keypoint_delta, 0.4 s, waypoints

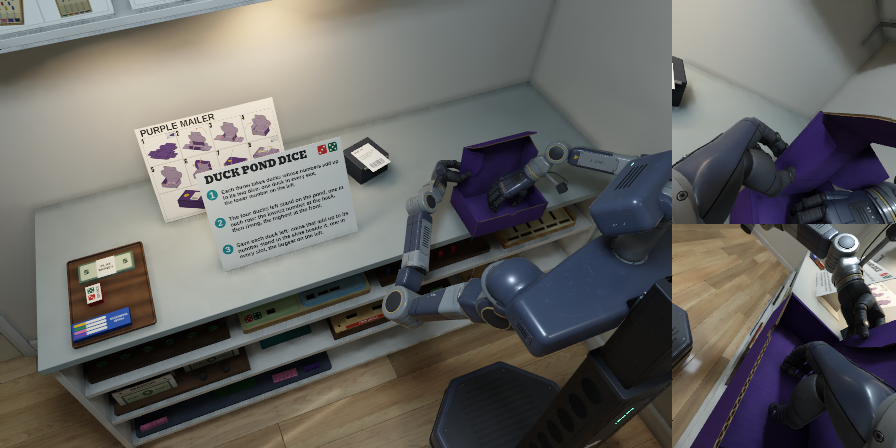R 519 1273 1114, -3 100 8, -97 -1 -26, 50, tips 14 15 124, 21 80 125, 4 79 125, -13 80 121, -28 82 109. L 381 1162 1163, 91 26 31, 32 0 -95, 8, tips 16 -31 123, 22 -54 125, 8 -53 125, -12 -52 121, -28 -52 110. Base. Camera 1290, -1 77 64, 100 1 0

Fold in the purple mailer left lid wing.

R503512501494501498503500500t501502500i500498500m500500500r500499500l501500500 L486500497515501454483501548t499528500i500476501m499478500r500476500l500472500
